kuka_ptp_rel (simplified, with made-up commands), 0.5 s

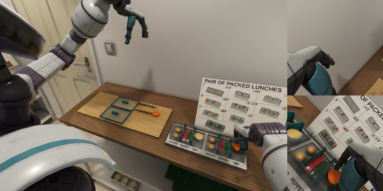R joints 81 68 -74 101 69 -43 4, 729 -377 60, 7 -7 -99, 86 51 2, 27, tips 21 27 153, 22 92 155, 9 56 79. L joints 101 45 -42 106 62 -108 43, 720 240 487, 0 0 -100, -100 0 0, 119, tips 22 14 152, 30 -130 154, 6 -130 154. Torso joints 500. Base. Camera 88 -388 716, 59 57 -57, 66 -75 -6

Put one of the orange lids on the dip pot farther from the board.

R: PTP_REL {A1 0.27, A2 0.14, A3 0.20, A4 0.28, A5 0.20, A6 -0.44, A7 0.02}
R: GRIP(33.7)
R: SET_thumb({thumb_x 0.2, thumb_y -3.5, thumb_z -0.2})
R: SET_index({index_x 0.0, index_y -0.4, index_z 0.0})
